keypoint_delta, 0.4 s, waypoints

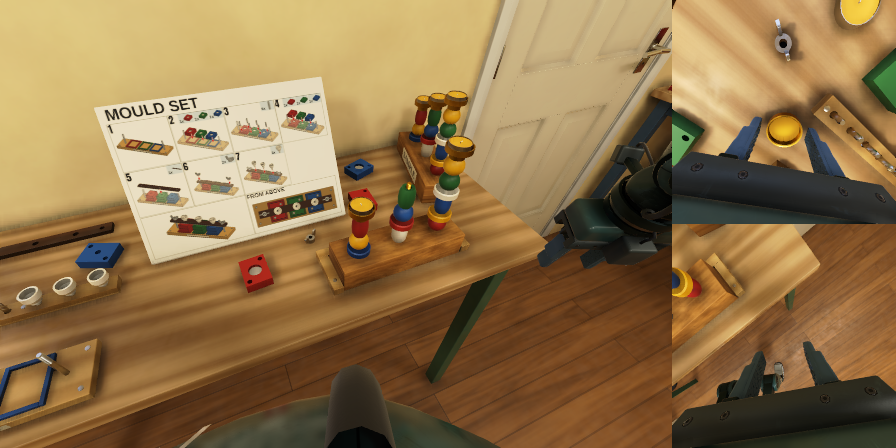R 343 361 296, 2 97 25, 100 -1 -5, 53. L -734 478 154, 0 100 1, 64 -1 77, 61. Base. Camera 503, 0 70 72, 100 0 0

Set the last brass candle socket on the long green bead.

L500500500486500484513500516 B500500500
